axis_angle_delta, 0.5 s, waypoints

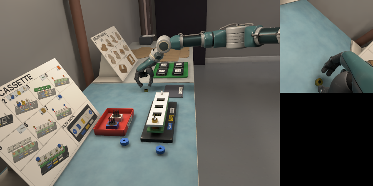R 691 -452 891, -1 0 -100, 100 -7 -1, 28, tips 15 25 124, 24 68 125, 7 69 125, -10 40 66, -22 39 60. Base. Camera 542 588 1325, 16 -90 -42, -99 -13 -9

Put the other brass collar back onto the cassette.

position: 0.0 -0.1 -0.7; rotation: -0.77 -0.58 -0.29 0.3; gripper: 2.8; thumb: 0.1 -0.1 0.0; index: 0.0 0.0 0.0; middle: 0.0 0.0 0.0; ring: 0.0 0.0 -0.1; little: 0.0 0.0 0.0
base: 0.0 0.0 0.0
